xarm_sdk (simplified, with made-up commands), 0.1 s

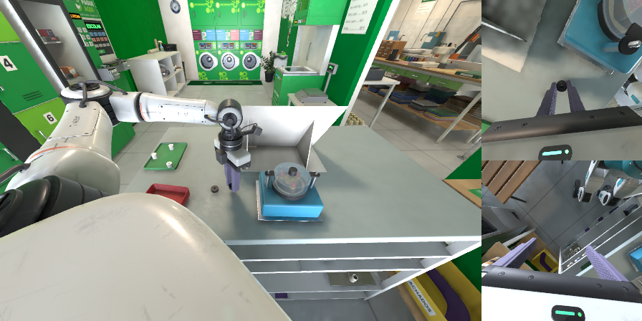R 397 -333 1138, 0 0 -100, 0 100 0, 128. L 364 368 903, -1 0 -100, -12 -99 0, 25. Base. Head 48 39. Camera 127 64 1324, 52 58 -63, 74 -67 0
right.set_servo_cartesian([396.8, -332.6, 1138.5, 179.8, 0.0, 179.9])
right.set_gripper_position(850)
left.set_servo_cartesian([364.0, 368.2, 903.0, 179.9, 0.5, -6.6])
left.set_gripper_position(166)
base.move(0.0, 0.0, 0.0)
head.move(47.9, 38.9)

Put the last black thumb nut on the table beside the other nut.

right.set_servo_cartesian([396.8, -332.7, 1138.4, 179.9, 0.0, 179.9])
left.set_servo_cartesian([363.6, 368.7, 880.9, 180.1, -0.3, -8.1])
left.set_gripper_position(100)
